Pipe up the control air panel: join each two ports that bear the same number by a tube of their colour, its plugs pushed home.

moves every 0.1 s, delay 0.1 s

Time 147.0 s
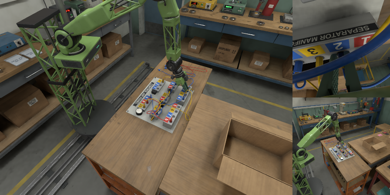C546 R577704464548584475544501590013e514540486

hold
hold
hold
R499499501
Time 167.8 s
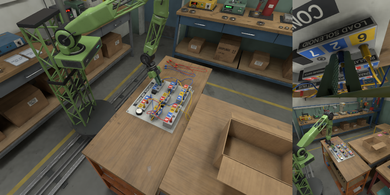C546 R527711488543584468559501581013e518543507

hold
hold
R498495502
R493483506501501501500
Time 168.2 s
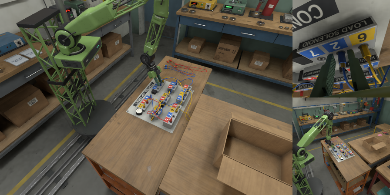C546 R527711488543584468559501581026e518543507

R490470512503502502500
R492461517507504505500
R496457521512506508500
R505455528515507509500
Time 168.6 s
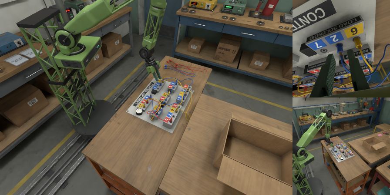C546 R524700493539588471561499579026e511529511

R515457535516506509500
R524467545517504510500
R529478552518503511500
R532487557519502513500
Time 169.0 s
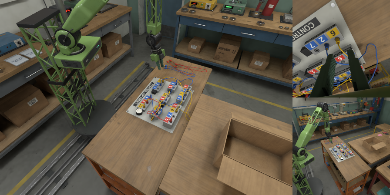C546 R529682508524596489569491572026e495507514

R533493559519501514500
R534495559519500516500
R532499559519499517500
R531504557519498517500
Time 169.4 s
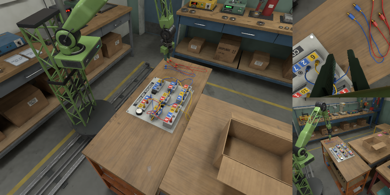C546 R541678533503599515573488568026e496509521

R529510556518498517500
R527517552518497518500
R524523547517497519500
R520527540516497519500
